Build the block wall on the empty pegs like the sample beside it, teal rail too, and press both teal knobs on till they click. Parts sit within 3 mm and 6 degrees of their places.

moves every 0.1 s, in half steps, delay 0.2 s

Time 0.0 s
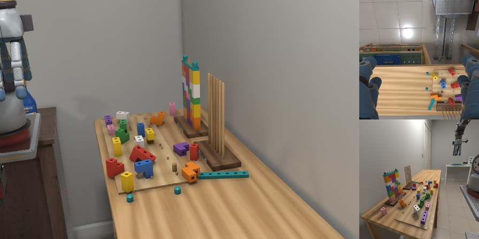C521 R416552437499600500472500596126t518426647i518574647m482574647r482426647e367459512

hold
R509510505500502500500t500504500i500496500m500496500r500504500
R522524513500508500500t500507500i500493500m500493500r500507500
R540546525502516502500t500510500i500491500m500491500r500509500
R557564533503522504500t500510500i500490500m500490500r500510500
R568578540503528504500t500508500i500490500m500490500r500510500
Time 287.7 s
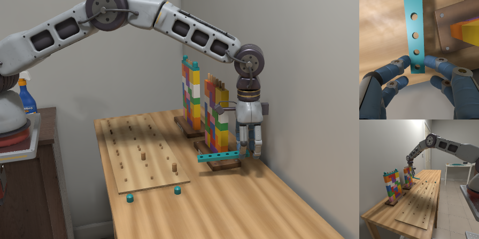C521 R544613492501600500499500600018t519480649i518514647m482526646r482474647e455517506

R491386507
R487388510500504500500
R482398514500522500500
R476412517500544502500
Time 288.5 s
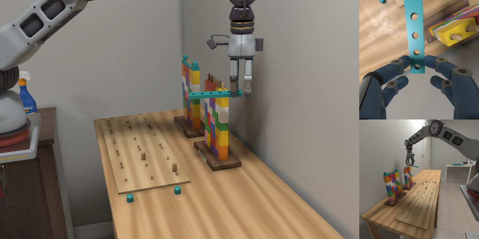C521 R538573496501600500530500595018t519480649i518514647m482526646r482474647e444499510

R461468527502570500500
R459474530502570502500
R458488532500572502500
R458504532500570502500
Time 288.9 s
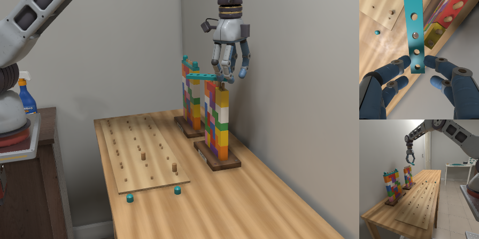C521 R530565502501600500576499566018t519480649i518514647m482526646r482474647e436490513

R471522522500556502500
R487532510500540500500
R498526500500522500500
R500508500
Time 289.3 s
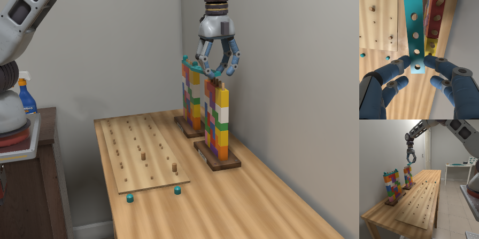C521 R524567507500600500594500534018t519480649i518514647m482526646r482474647e431485515

R500500500
hold
hold
R514502502505502505500
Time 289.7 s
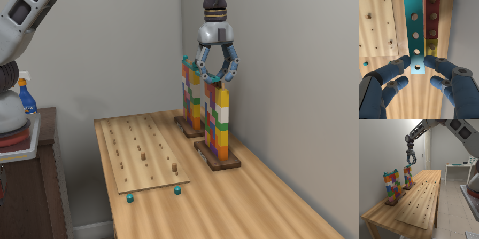C521 R523569507501600500596500528018t519480649i518514647m482526646r482474647e431485515

R527502507508502511500
R537506507510504515500
R533504508508504513500
R523506503505504509500
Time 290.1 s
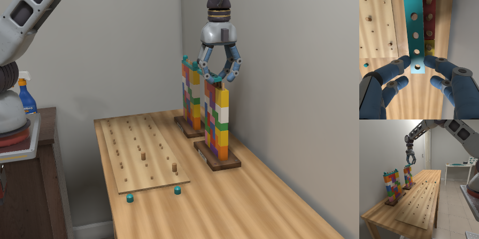C521 R528569508495600504596504526018t519480649i518514647m482526646r482474647e438492514

R508506503
R500506500
R500508500
R500512500
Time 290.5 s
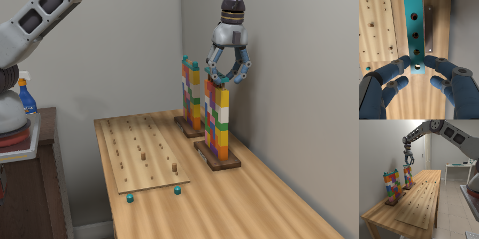C521 R530570508490599506597508524018t519480649i518514647m482526646r482474647e443497513

R500514500
R500512500
hold
R500500500
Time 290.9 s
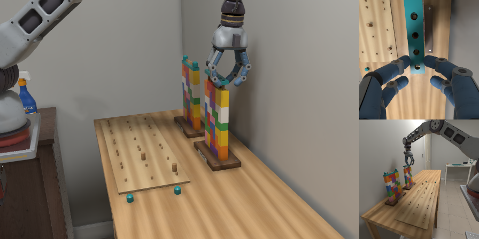C521 R530573508490599506597508525018t519480649i518514647m482526646r482474647e443498513

hold
hold
R500508500
R500514500500500498500
R500518500
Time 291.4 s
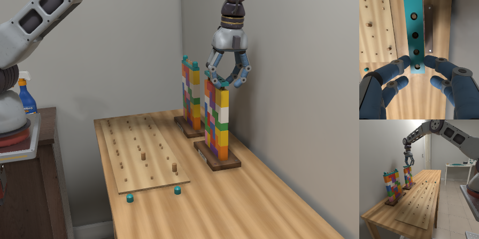C521 R530574508490599506597508525018t519480649i518514647m482526646r482474647e443498513

R500512500
hold
R500502500
hold
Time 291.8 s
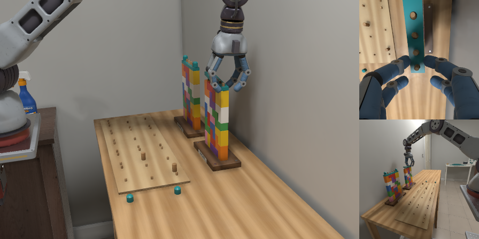C521 R530576508491599506597507525018t519480649i518514647m482526646r482474647e443498513

hold
Rt500489499i500510500
Rt500485498i500508499
Rt500486498i500507498
Rt500495499i500508500
Rt500505500i500505501
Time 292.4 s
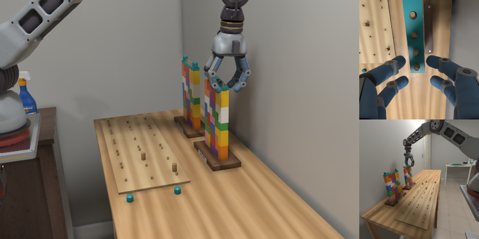C521 R530576508491599506597507525039t519466647i518521646m482526646r482474647e443498513

Rt500508500i500502501
Rt500507500
hold
Rt500502500
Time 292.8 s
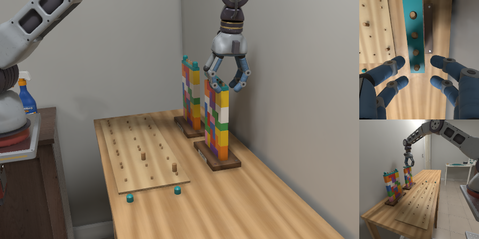C521 R530576508491599506597507525036t519473647i518525647m482526646r482474647e443498513

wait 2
R500480500t500499500i500502500
R497458496
R481448474500508500500
R462462453498518500500
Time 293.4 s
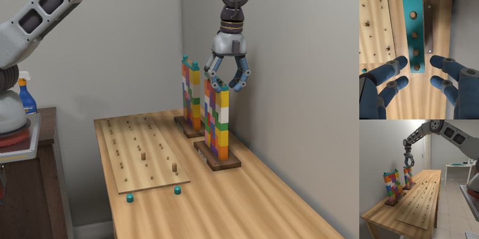C521 R530572508491599506597507525036t519474647i518526647m482526646r482474647e442497513

R447494436496538501500
R447530436494556503500
R454552441494566503500
R461556451492568501500
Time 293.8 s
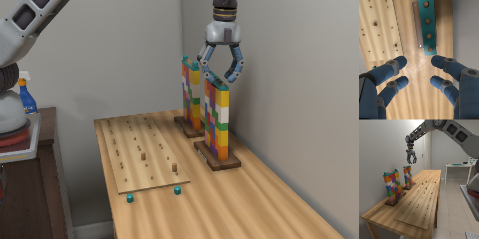C521 R523569499492600506600507507037t519474647i518527647m482526646r482474647e435489509

R464558458492568501500
R469558462494568501500
R471558465494568501500
R474558467494568501500
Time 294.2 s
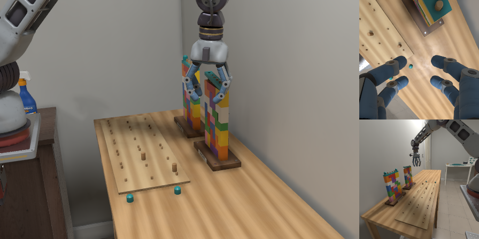C521 R514582488494600504589507455037t519474647i518527647m482526646r482474647e431487505

R476560471494568499500
R476560469494568499500
R476560471496568499500
R476564471496568499500
